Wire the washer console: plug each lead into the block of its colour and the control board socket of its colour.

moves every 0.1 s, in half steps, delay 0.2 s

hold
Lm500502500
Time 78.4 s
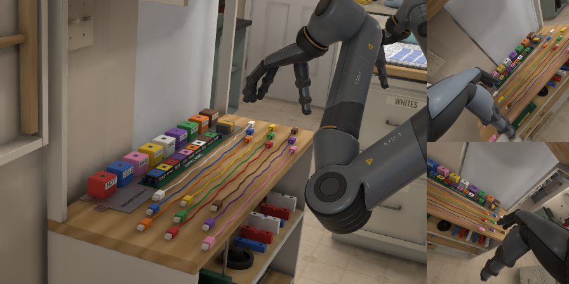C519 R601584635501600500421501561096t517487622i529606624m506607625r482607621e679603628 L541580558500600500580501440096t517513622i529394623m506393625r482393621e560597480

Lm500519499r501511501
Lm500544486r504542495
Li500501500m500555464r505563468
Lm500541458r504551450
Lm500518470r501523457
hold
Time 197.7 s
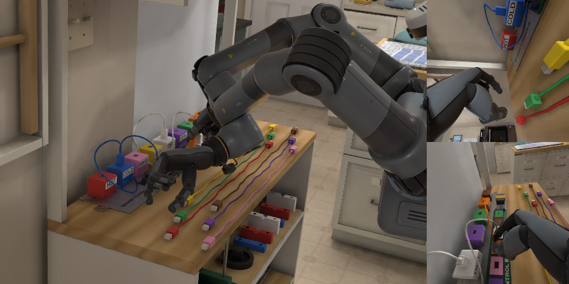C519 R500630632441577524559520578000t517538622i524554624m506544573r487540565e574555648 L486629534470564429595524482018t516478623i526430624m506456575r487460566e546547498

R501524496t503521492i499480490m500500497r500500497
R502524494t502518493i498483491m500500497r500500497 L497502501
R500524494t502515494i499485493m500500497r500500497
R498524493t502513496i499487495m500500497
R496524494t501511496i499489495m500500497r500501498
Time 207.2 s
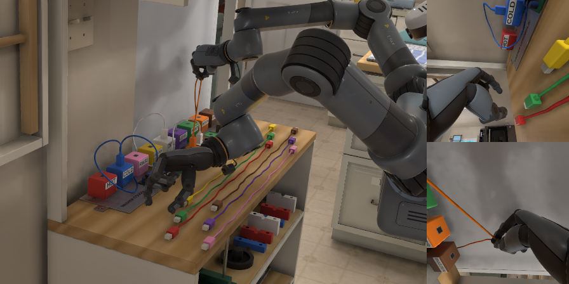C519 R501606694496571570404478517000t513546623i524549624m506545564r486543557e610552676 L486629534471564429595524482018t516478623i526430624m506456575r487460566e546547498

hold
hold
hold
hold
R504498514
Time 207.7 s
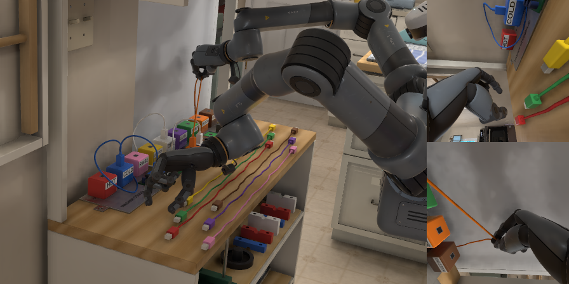C519 R501606694496571570404478517000t513546623i524549624m506545564r486543557e610552676 L486629534471564429595524482018t516478623i526430624m506456575r487460566e546547498

hold
hold
hold
hold
hold
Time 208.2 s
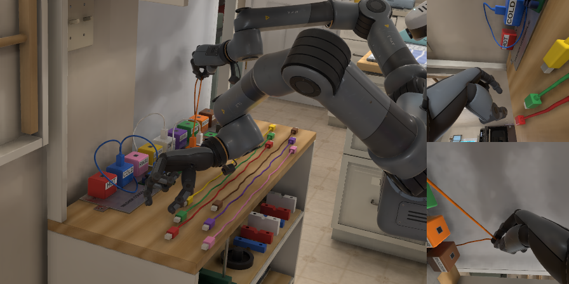C519 R501605694496571570404478517000t513546623i524549624m506545564r486543557e610552676 L486629534471564429595524482018t516478623i526430624m506456575r487460566e546547498

hold
hold
hold
hold
hold
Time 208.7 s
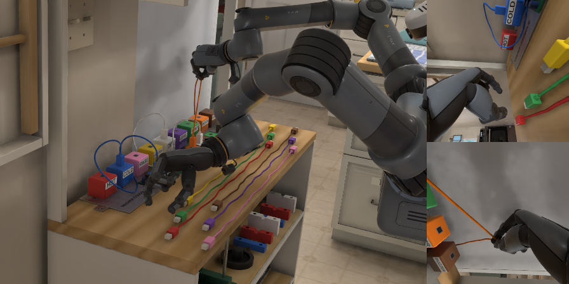C519 R501605694496571570404478517000t513546623i524549624m506545564r486543557e610552676 L486629534471564429595524482018t516478623i526430624m506456575r487460566e546547498

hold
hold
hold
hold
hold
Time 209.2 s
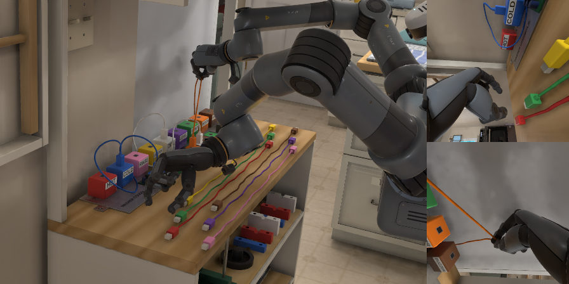C519 R501605694496571570404478517000t513546623i524549624m506545564r486543557e610552676 L486629534471564429595524482018t516478623i526430624m506456575r487460566e546547498

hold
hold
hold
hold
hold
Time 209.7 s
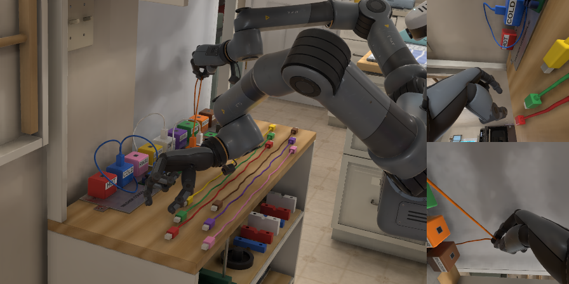C519 R501605694496571570404478517000t513546623i524549624m506545564r486543557e610552676 L486629534471564429595524482018t516478623i526430624m506456575r487460566e546547498

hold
Rt505513495i499489495
Rt504509497i499492497
Rt504507498i499495498
Rt504506498i500496498
Rt504505499i500497499m500500501r500499501
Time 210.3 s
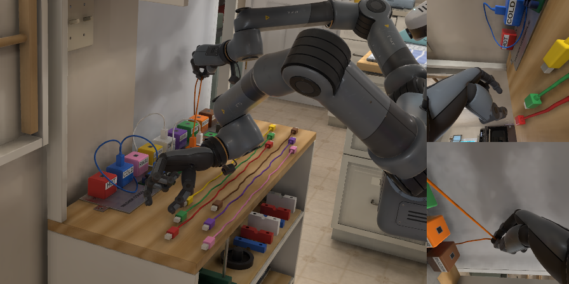C519 R501605694496571570404478517000t513545623i524549624m506545564r486543557e610552676 L486629534471564429595524482018t516478623i526430624m506456575r487460566e546547498

Rt504505499i500498499m500500502
Rt504504499i500499499m500499503r500499502
Rt503504499m500499503r500499502
Ri500499500m500499503r500499503
R501500509
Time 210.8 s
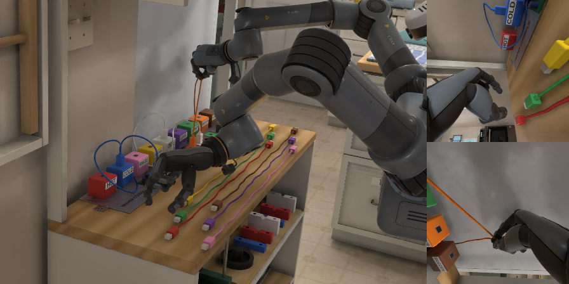C519 R501605694496571570404478517000t514544624i524550624m506544566r487542558e610552676 L486629534471564429595524482018t516478623i526430624m506456575r487460566e546547498

Rm500500502r500500502
R500500506t502503499 L500498500
Rr500500501
Rm500500501
L502500501
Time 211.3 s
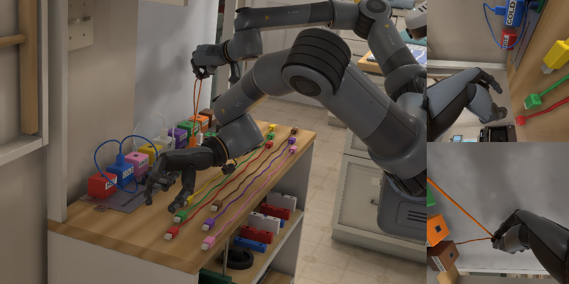C519 R501605695496571570404478517000t515543624i524551625m506544569r487541562e610552676 L486629534471564429595524482018t516478623i526430624m506456575r487460566e546547498

R501500504502500501500t502505499i500498499r500500501
R498500487511502500500t503506498i500496498r500499500
R495502466523506500500m500500499r500500499
R494506464540510499500m500500498r500500498
R492508474553512500500r500501498
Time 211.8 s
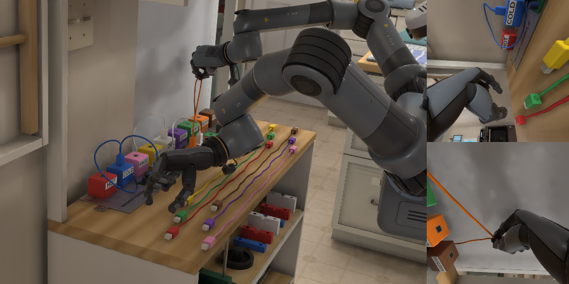C519 R501605693497567574404477517000t515544623i524551624m506544570r487541562e609552676 L486629534471564429595524482018t516478623i526430624m506456575r487460566e546547498

R493508485559512500500m500500498
R497508490561512500500
R502506505542508500500
R507502522
R513500534 L501498503
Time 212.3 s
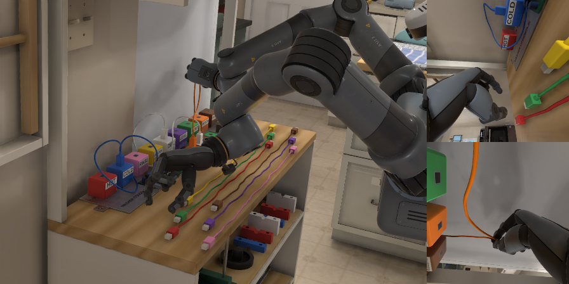C519 R500606689506524597406470514000t515544623i524551624m506544567r487542560e592549663 L486629534471564429595524482018t516478623i526430624m506456575r487460566e546547498

R514502539500500500500
R511504536
R509502535
R507500528
R505500515 L502498501
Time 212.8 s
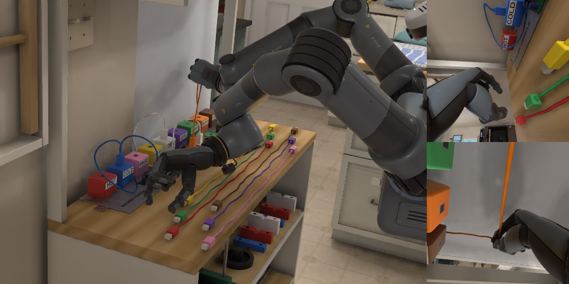C519 R503607698507521598406470513000t514543623i524550624m506544567r487542560e593550665 L486629534471564429595524482018t516478623i526430624m506456575r487460566e546547498

hold
hold
hold
hold
hold
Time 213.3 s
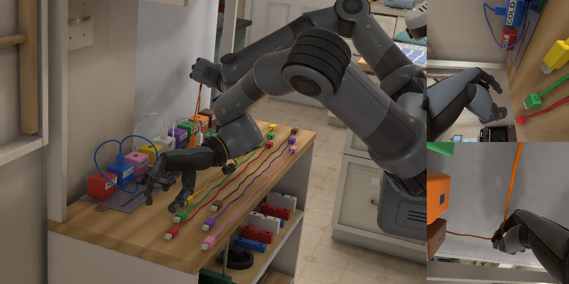C519 R503607700507521598406470513000t514543623i524551624m506544567r487542560e594550666 L486629534471564429595524482018t516478623i526430624m506456575r487460566e546547498

hold
hold
hold
hold
hold
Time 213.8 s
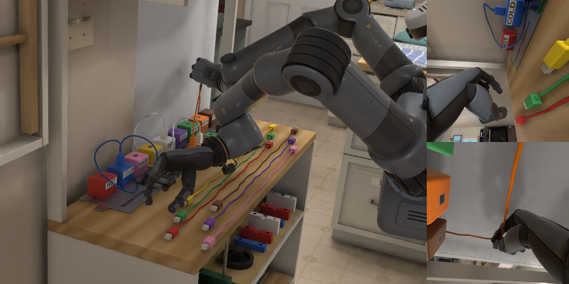C519 R503607700507521598406470513000t514543623i524551624m506544567r487542560e594550666 L486629534471564429595524482018t516478623i526430624m506456575r487460566e546547498

hold
hold
hold
R497490501
R494478500
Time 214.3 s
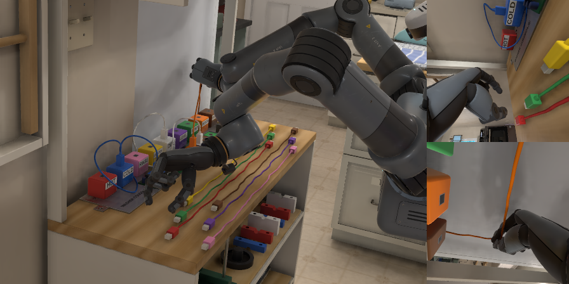C519 R503607700507521598406470513000t514543623i524551624m506544567r487542560e594550666 L486629534471564429595524482018t516478623i526430624m506456575r487460566e546547498

R492466499
R493460502
R495458507500498500500
R498458512
R502460518500498500500
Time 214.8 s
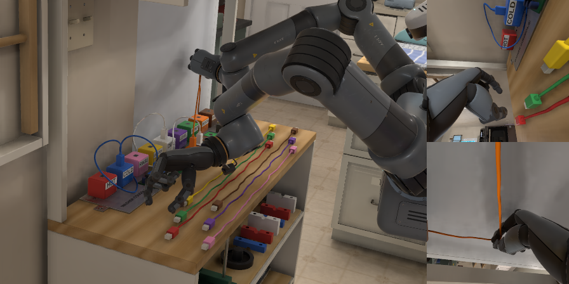C519 R501598700506521598406470512000t514543623i524551624m506544567r487542560e597548666 L486629534471564429595524482018t516478623i526430624m506456575r487460566e546547498

R505460523
R510462527500498500500
R513466530
R513472530500498500500
R514474528
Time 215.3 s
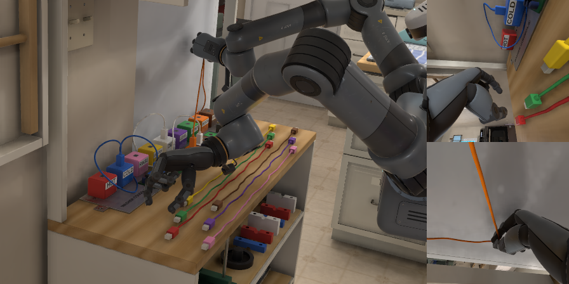C519 R502589705505521598405470511000t515544623i524550624m506544567r487542560e602546668 L486629534471564429595524482018t516478623i526430624m506456575r487460566e546547498

R511480523
R509486518
R504494512
hold
hold
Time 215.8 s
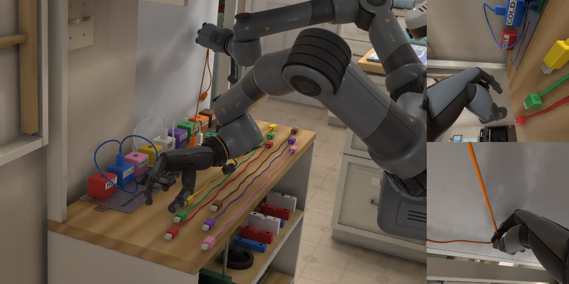C519 R505584710504521598405470510000t515544623i524550624m506544567r487542560e608545670 L486629534471564429595524482018t516478623i526430624m506456575r487460566e546547498

hold
hold
hold
hold
hold
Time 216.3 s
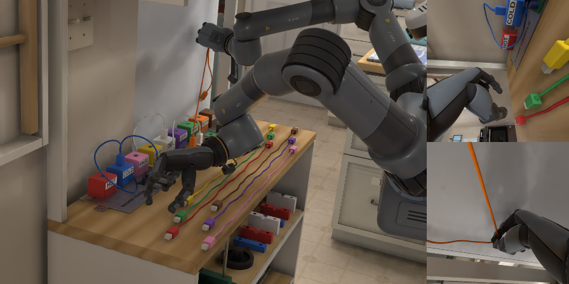C519 R505584711504521598405470510000t515544623i524550624m506544567r487542560e609545670 L486629534471564429595524482018t516478623i526430624m506456575r487460566e546547498

hold
hold
hold
R502500501
R511500498
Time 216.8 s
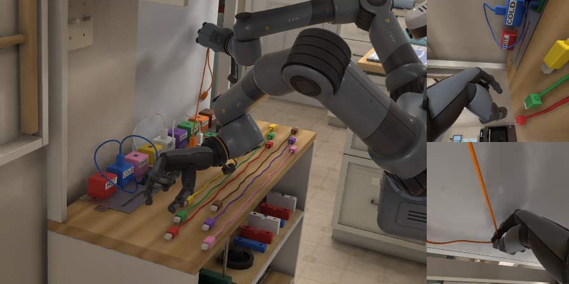C519 R505584711504521598405470510000t515544623i524550624m506544567r487542560e609545670 L486629534471564429595524482018t516478623i526430624m506456575r487460566e546547498

R523500495e523506514
R537500492e536512523
R546502489e545512524
R551500486e548512521
R553502482498502499500e549518523
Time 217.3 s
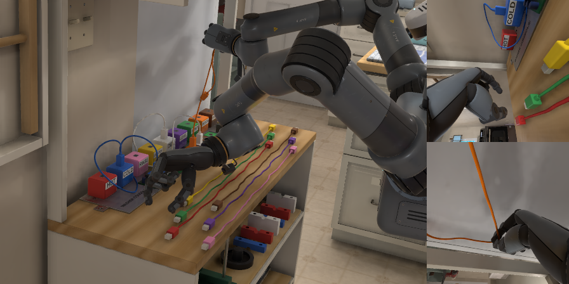C519 R511584709504521598405470510000t515544623i524550624m506544567r487542560e613547673 L486629534471564429595524482018t516478623i526430624m506456575r487460566e546547498

R553504481e546526525
R552504480496504501500e543526521
R550504479495504502500e540526518
R550506477493506502500e538530520
R550510477494506500500
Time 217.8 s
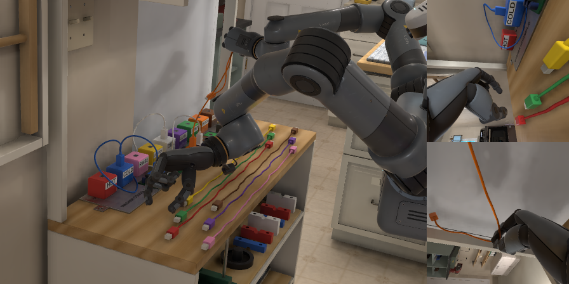C519 R526585704505524597406469512000t515544623i524550624m506544567r487542560e628554681 L486629534471564429595524482018t516478623i526430624m506456575r487460566e546547498

R547514476491508501500
R542520472490508503500
R534526469489508502500
R524534468489508500500
R513540469489510500500t503506499
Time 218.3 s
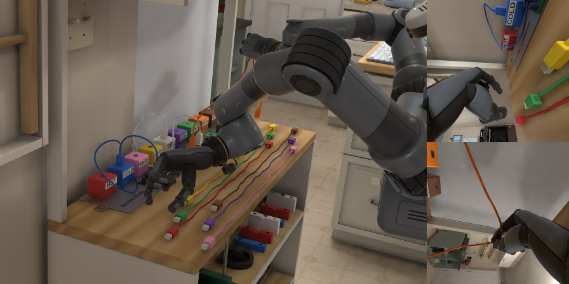C519 R538589697510531595407469520000t514544623i524551624m506544567r487542560e634558683 L486629534471564429595524482018t516478623i526430624m506456575r487460566e546547498

R502544469489510502500
R495544471489510502500
R491546471489508502500
R489546471489508502500e447478482
R488544468489508502500
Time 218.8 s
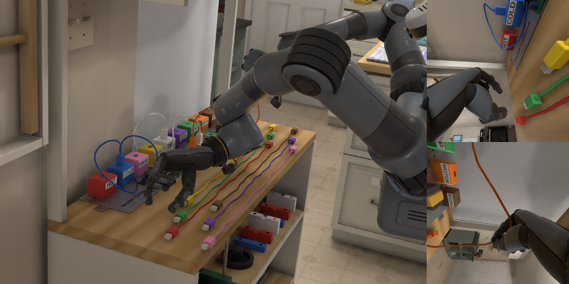C519 R539601688517541589410470531000t514544624i524551624m506544567r487542560e624554680 L486629534471564429595524482018t516478623i526430624m506456575r487460566e546547498

R488540468489508502500
R487540466489508502500
R485540465489508502500e445490476
R483538464489506500500e446490473
R483536462491506501500
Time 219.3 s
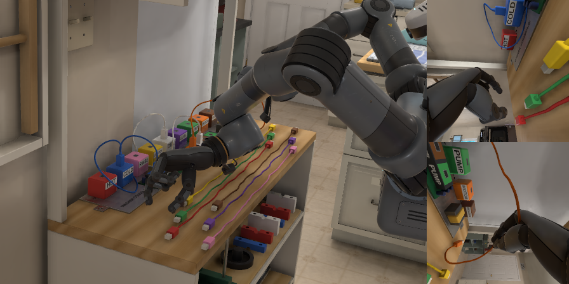C519 R537612680523550584413472540000t514544624i524551624m506544567r487542560e612551676 L486629534471564429595524482018t516478623i526430624m506456575r487460566e546547498

R484534461493506502500
R482532460493504502500
R480532459493502502500
R480532459496502501500
R482530460
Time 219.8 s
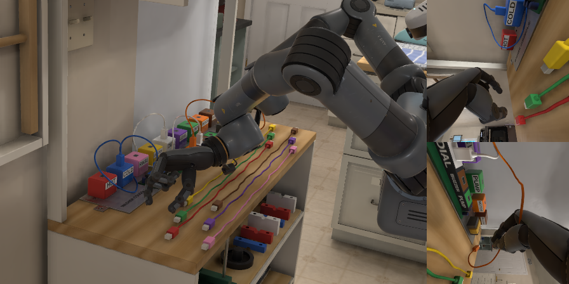C519 R532622669526556579415474547000t514544624i524551624m506544567r487542560e598551670 L486629534471564429595524482018t516478623i526430624m506456575r487460566e546546498

R485526463
R489520471
R491514478499500502500
R496506488
hold
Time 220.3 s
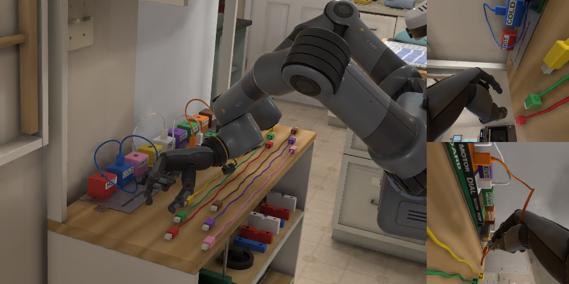C519 R528629660527557578416475548000t514544624i524551624m506544567r487542560e586554663 L486629534471564429595524482018t516478623i526430624m506456575r487460566e546547498

R500500500
hold
Rt503505498
Rt503499500i500501500m500500502r500499501
Rt502486501i501512501m500500505r500499504
Rt503479500i502519500m500500506r500499506
Rt501481500m500500506r500499505
